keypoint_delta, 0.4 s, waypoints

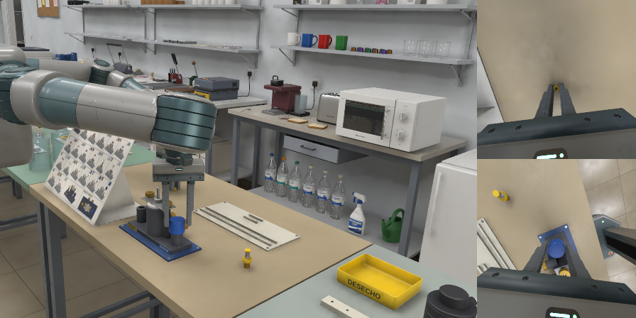R -138 500 1092, 0 100 0, -98 0 -21, 47. L -209 572 1547, -1 100 0, 74 0 67, 15. Base. Camera 590, 1 28 96, 100 -5 0

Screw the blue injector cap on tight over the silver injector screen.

R504500504457500549544500450 L500500500495500496504500504 B500500500
